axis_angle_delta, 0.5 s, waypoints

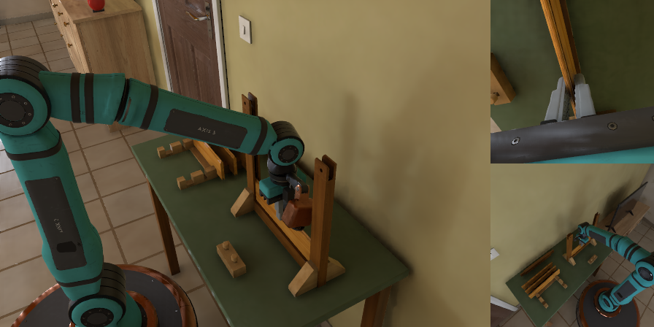R 567 90 798, 0 1 -100, 91 42 0, 9. Base. Camera 464 -731 1585, 1 80 -60, 100 -6 -5

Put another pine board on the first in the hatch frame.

position: 0.0 0.0 0.0; gripper: 2.8
